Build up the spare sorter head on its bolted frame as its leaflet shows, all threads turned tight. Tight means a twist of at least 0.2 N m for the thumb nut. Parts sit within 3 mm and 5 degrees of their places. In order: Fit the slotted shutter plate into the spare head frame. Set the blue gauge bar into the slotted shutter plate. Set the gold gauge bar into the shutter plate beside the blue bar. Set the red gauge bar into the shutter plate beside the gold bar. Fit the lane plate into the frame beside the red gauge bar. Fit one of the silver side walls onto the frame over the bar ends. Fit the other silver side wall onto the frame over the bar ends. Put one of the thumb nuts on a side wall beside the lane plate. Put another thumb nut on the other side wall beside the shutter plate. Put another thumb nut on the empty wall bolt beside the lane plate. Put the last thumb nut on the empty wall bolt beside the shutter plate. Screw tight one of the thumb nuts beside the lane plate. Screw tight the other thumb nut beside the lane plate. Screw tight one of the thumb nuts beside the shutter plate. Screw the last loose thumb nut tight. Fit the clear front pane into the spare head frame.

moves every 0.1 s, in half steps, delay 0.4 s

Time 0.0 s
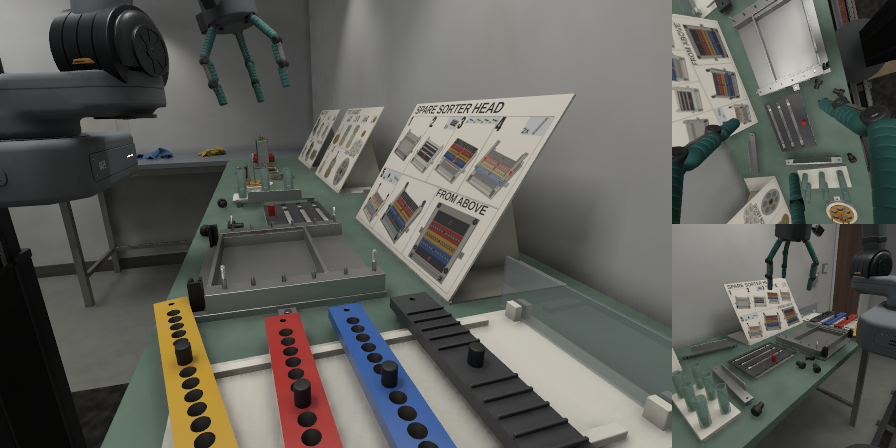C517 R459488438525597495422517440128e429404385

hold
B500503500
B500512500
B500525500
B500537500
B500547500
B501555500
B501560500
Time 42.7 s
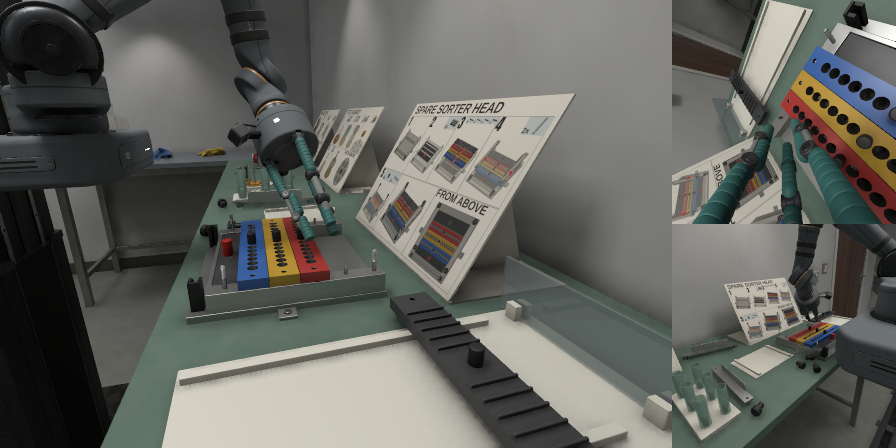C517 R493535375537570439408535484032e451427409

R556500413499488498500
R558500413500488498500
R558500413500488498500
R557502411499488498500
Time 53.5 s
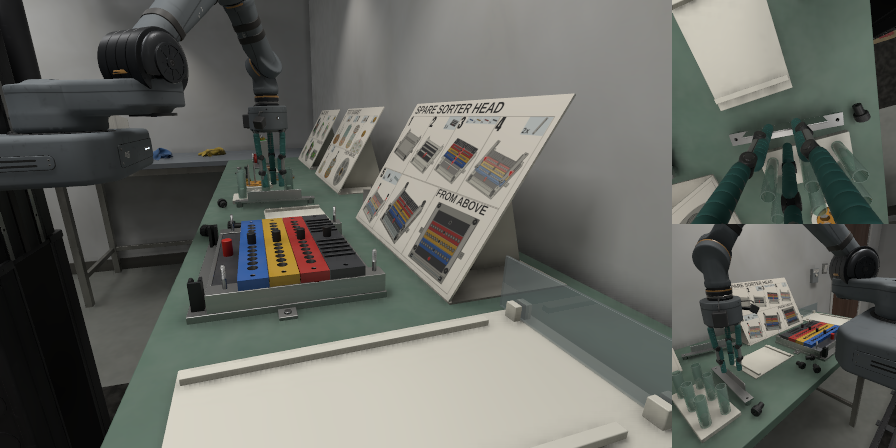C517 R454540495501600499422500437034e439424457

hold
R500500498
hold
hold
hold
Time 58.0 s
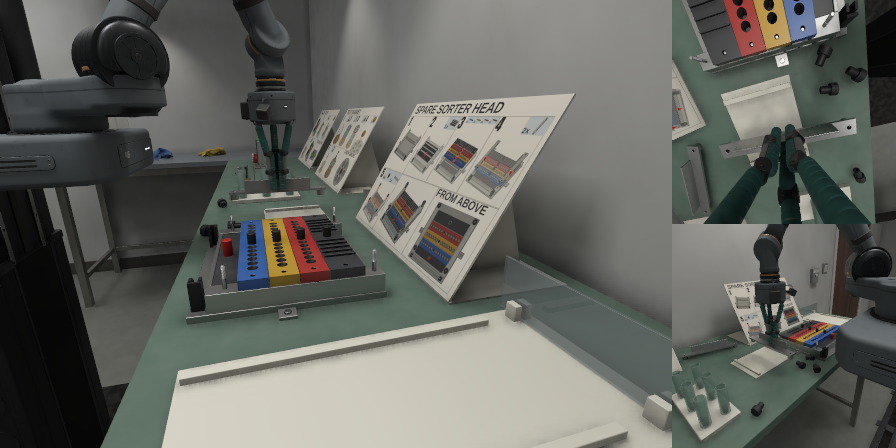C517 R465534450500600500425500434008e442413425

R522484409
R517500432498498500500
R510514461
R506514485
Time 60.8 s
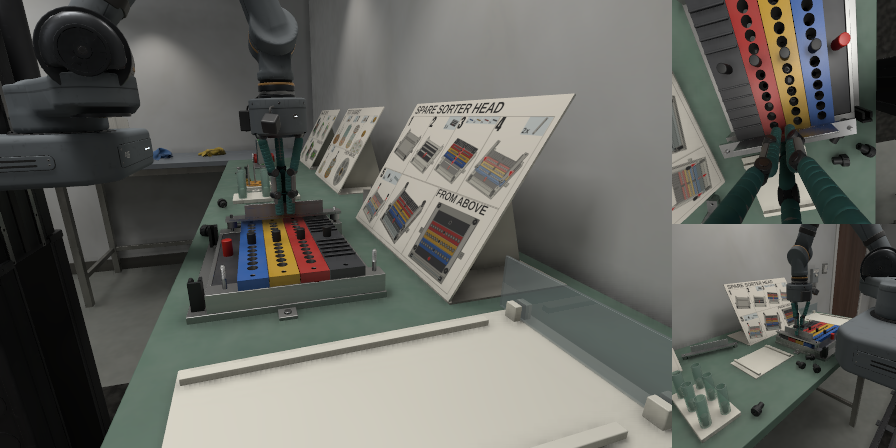C517 R473539415500600500427500431008e447413402

R500502500500500500512
hold
hold
hold
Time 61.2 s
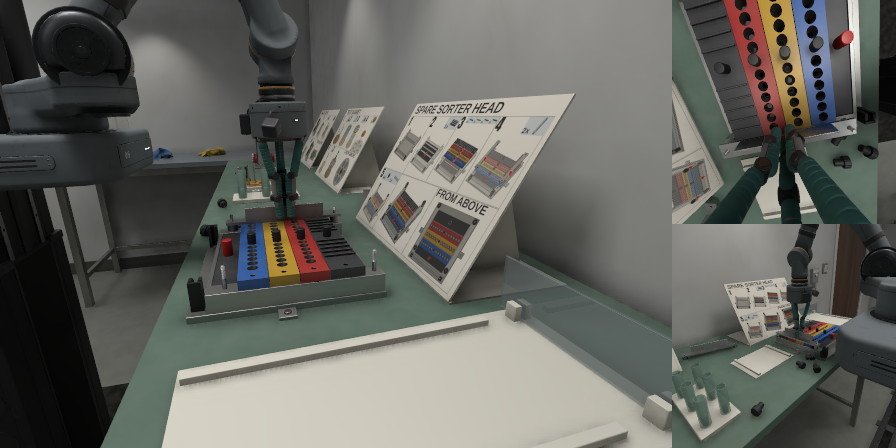C517 R473540415500600500427500431008e448414403

R498500500
hold
hold
hold
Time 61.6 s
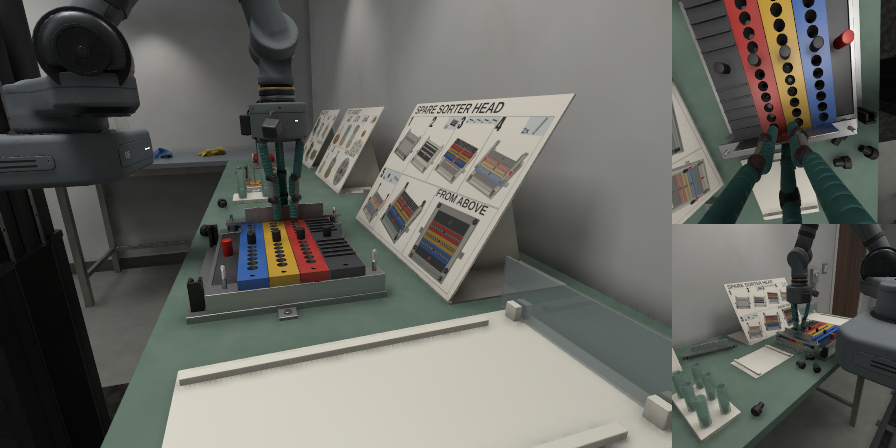C517 R473541415500600500427500431020e449414403

R503474505500502500514
R510452517500510500500
R526458544500528500500
R542478572500546502500
R555490602500556500500
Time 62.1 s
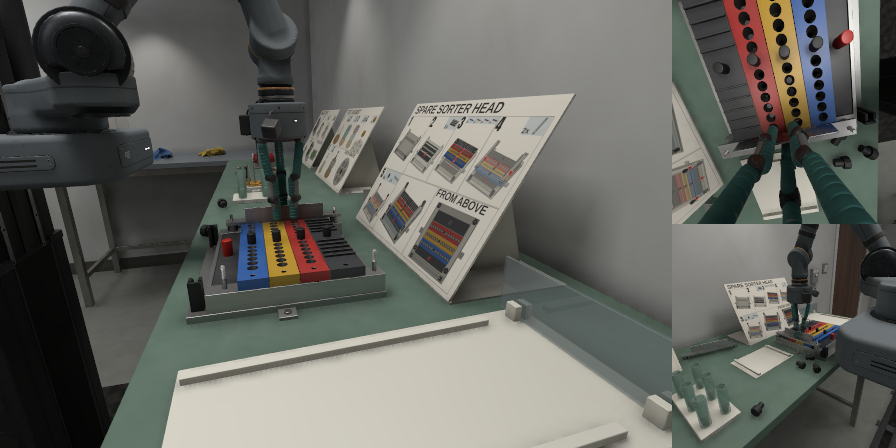C517 R473541415500600500427500431020e448414403

R552500597498560500500
R552500589500560498500e534528556
R553498585502560499500
R553500587502560499500
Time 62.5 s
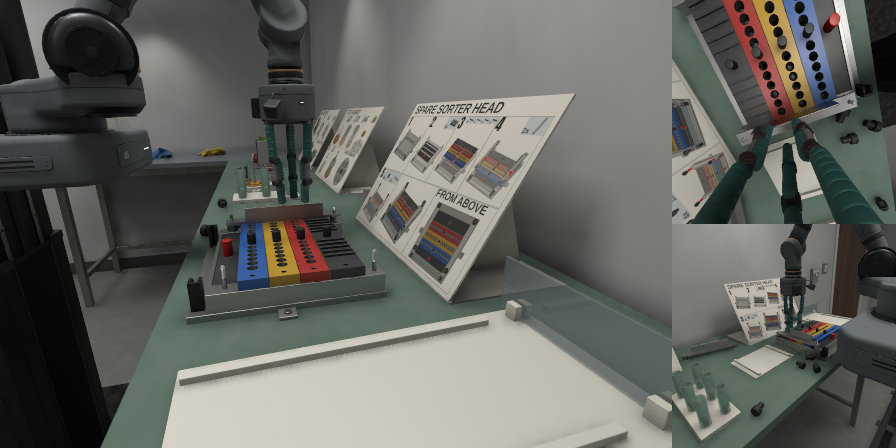C517 R478533423500600501415500447034e447412406

R553502593502560499500
R551500593500560498500
R552498589500560498500
R553500587500558498500
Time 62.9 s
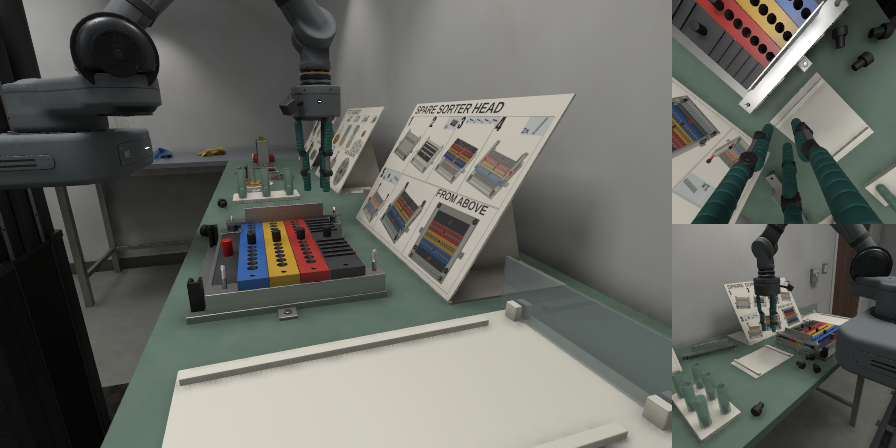C517 R490532443499600499401499489034e455418420

R555502588501558496500
R554506589501560496500
R552510589503560497500
R553518587502558499500
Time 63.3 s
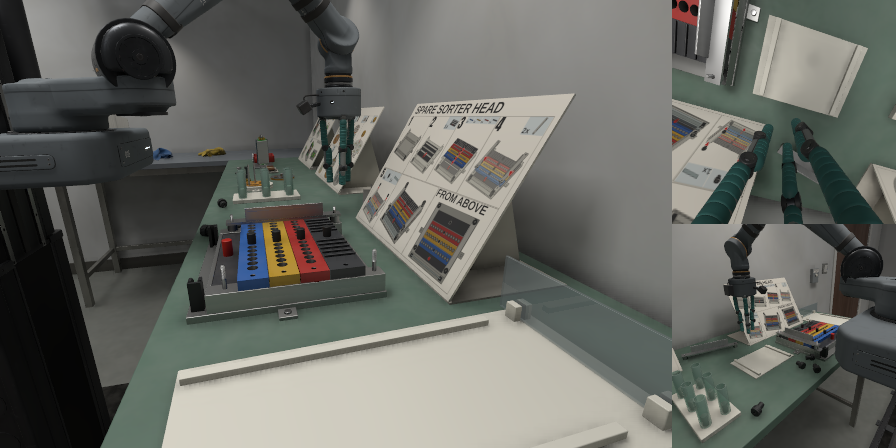C517 R501532464499600499406499534034e463426435

R550522582500554498500
R537528560501538496500
R522530536501522496500
R513518514
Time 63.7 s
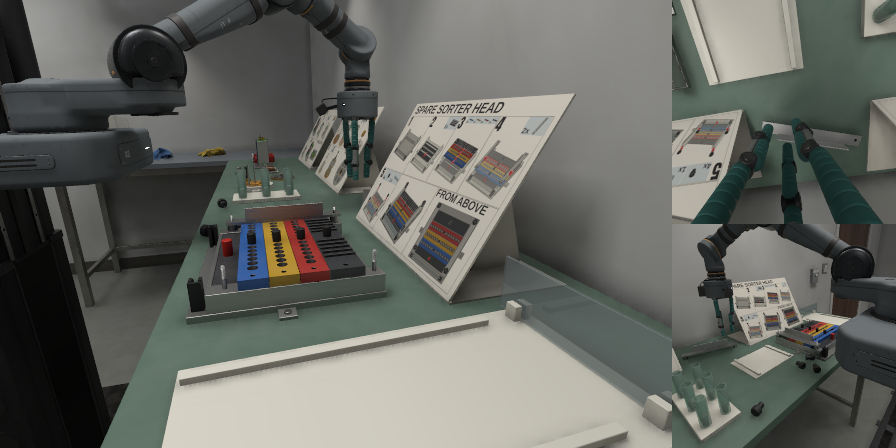C517 R513534483499600499431500572034e470438450

R507506504502502499500
hold
R500500500500500498500
hold
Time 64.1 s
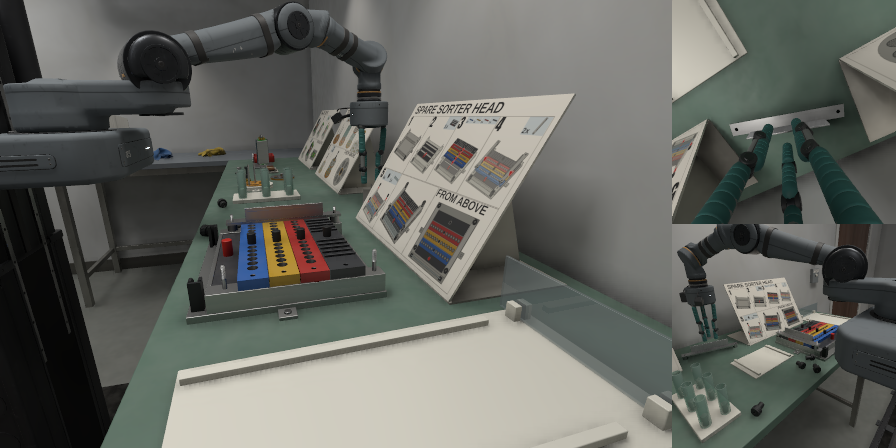C517 R520539496499600499454500589034e475454462

hold
hold
hold
R502518500500500500491
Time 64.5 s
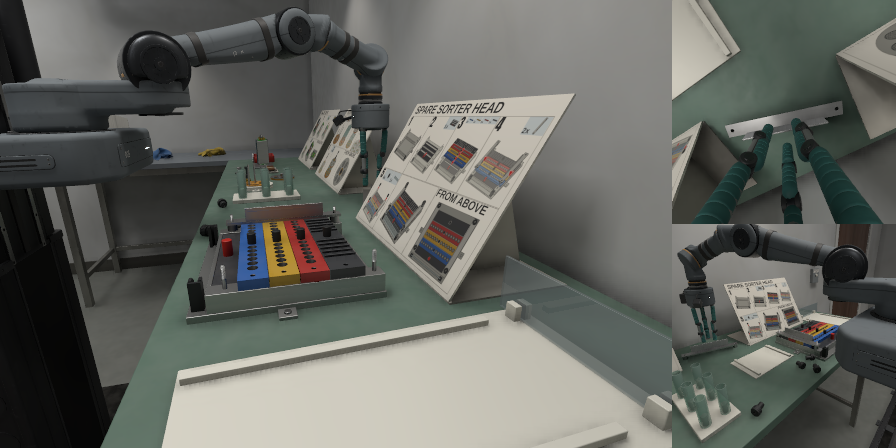C517 R521541497500600500457500590034e475455462

R502536500
R504544501
R502538500
R502522500
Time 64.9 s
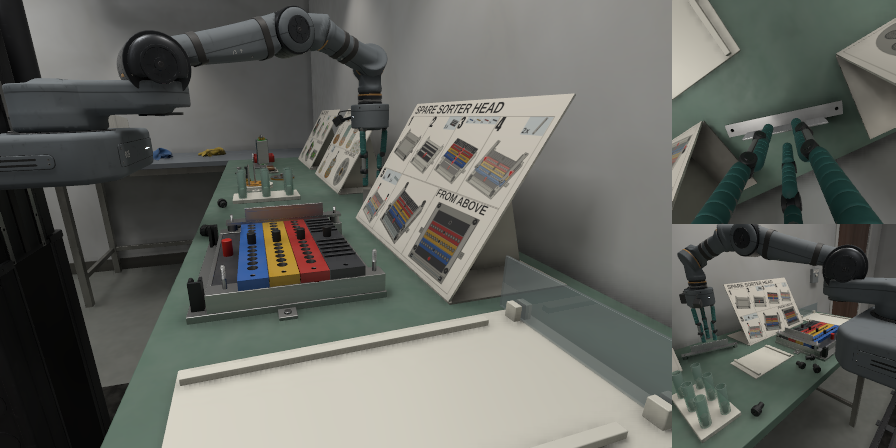C517 R521540497500600500457500590034e475454462

hold
R500500500
R500500500500498500475
hold
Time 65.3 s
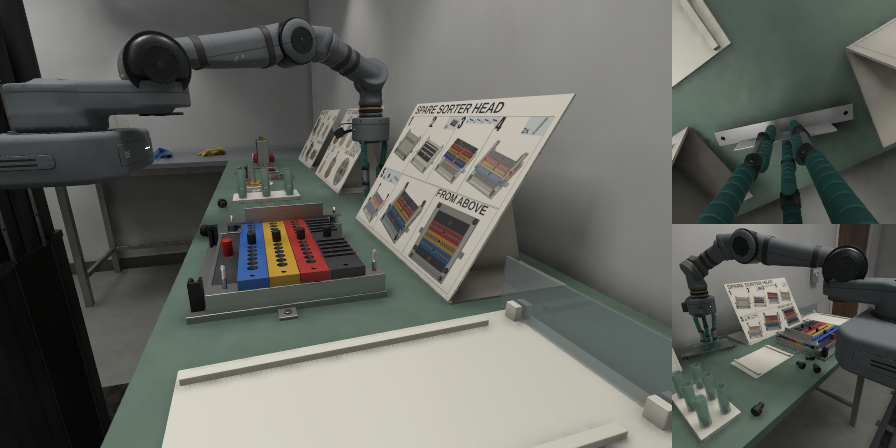C517 R522549497500600500457500590025e476459463

hold
hold
hold
hold
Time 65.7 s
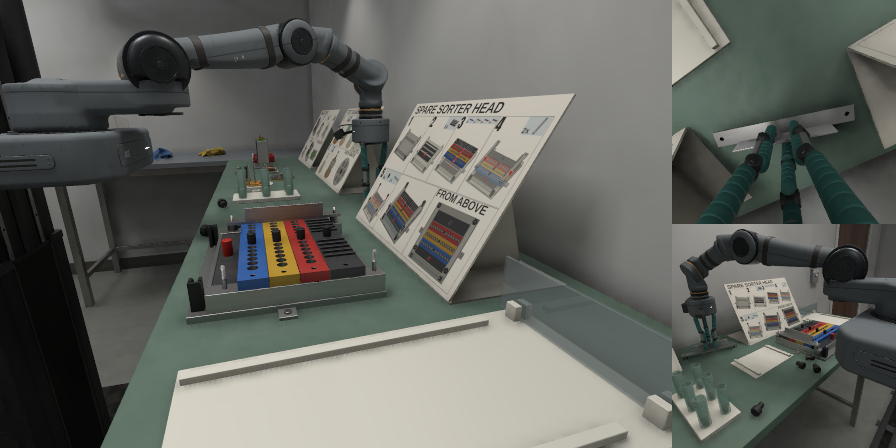C517 R522550497500600500456500590023e476460463

hold
hold
R500470500
R500438498
